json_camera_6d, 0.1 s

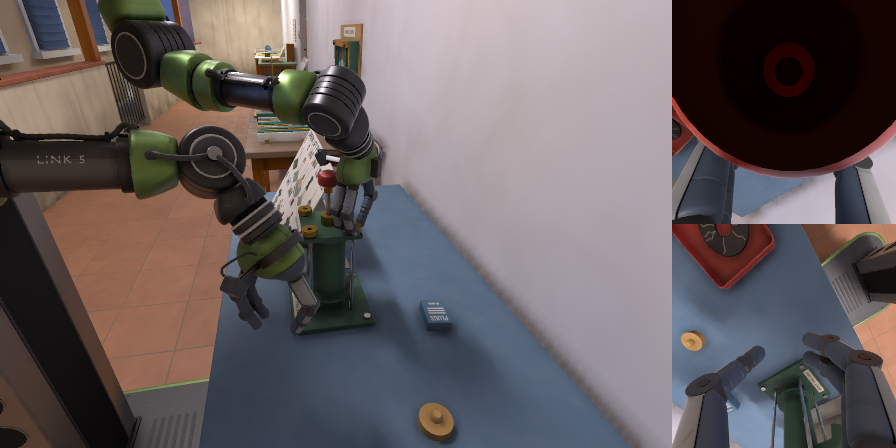R -84 138 497, -1 87 49, -94 -17 29, 40, tips 0 -30 146, 12 28 146, -12 28 147. L 36 -1 644, -1 87 49, 60 -39 70, 18, tips 0 17 143, 12 -18 146, -12 -17 145. Base. Camera 1259, 1 -87 -49
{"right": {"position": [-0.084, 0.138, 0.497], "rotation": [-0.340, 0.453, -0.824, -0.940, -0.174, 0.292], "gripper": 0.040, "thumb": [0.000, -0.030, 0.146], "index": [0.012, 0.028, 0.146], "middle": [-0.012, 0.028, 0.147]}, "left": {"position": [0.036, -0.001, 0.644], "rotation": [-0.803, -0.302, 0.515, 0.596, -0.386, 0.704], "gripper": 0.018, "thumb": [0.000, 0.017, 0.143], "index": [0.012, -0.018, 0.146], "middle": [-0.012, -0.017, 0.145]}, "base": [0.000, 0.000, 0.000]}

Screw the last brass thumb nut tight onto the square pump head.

{"right": {"position": [-0.085, 0.137, 0.497], "rotation": [-0.340, 0.453, -0.824, -0.940, -0.174, 0.293], "gripper": 0.041, "thumb": [0.000, -0.030, 0.146], "index": [0.012, 0.028, 0.147], "middle": [-0.012, 0.028, 0.147]}, "left": {"position": [0.037, -0.002, 0.642], "rotation": [-0.518, -0.426, 0.741, 0.855, -0.243, 0.458], "gripper": 0.003, "thumb": [0.000, -0.011, 0.128], "index": [0.012, 0.007, 0.135], "middle": [-0.012, 0.005, 0.136]}, "base": [0.000, 0.000, 0.000]}
